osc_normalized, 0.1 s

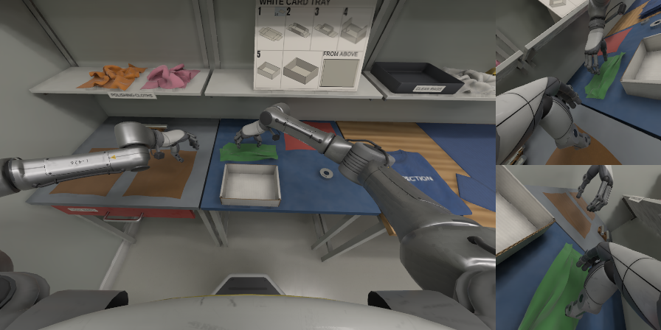R 733 -3 59, 19 4 -98, 3 100 5, 80, tips 11 3 134, 25 99 136, 7 99 135, -11 100 131. L 622 253 121, 14 -10 -99, -81 56 -17, 64, tips 12 -11 134, 25 -91 135, 7 -91 135, -11 -91 131. Base. Head 0 50. Camera 133 1 630, 64 0 -77, 0 -100 0

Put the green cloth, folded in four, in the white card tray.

[0.001, 0.011, -0.031, -0.001, 0.015, 0.001, -0.53, 0.000, 0.000, 0.000, 0.000, 0.000, 0.000, 0.000, 0.000, 0.000, 0.000, 0.000, 0.000, 0.000, 0.000, 0.000, 0.000, 0.000, 0.000, -0.24, 0.000, 0.000, 0.000, 0.000, 0.000, 0.000, 0.000, 0.000, 0.000, 0.000, 0.000, 0.000, 0.000, 0.000, 0.000, 0.000, 0.000]
